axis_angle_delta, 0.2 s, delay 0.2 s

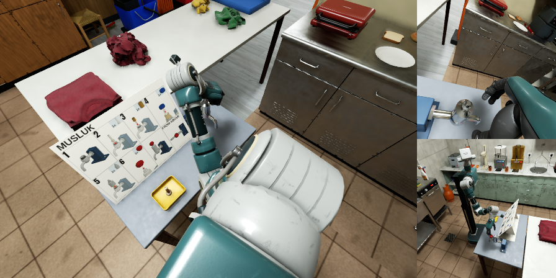R 373 -493 196, 15 -8 -99, -48 -88 0, 55, tips 15 12 124, 24 81 125, 6 82 126, -10 40 66, -21 39 59. Base. Head -57 57. Camera 92 -63 729, 29 -45 -84, -84 -54 0

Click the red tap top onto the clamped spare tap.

position: -4.8 4.9 -7.4; rotation: -0.47 -0.88 0.08 18.3; gripper: 5.5; thumb: 0.0 0.0 0.0; index: 0.0 0.0 0.0; middle: 0.0 0.0 0.0; ring: 0.0 0.0 0.0; little: 0.0 -0.1 0.0
base: 0.0 0.0 0.0
head: 0.0 -0.1
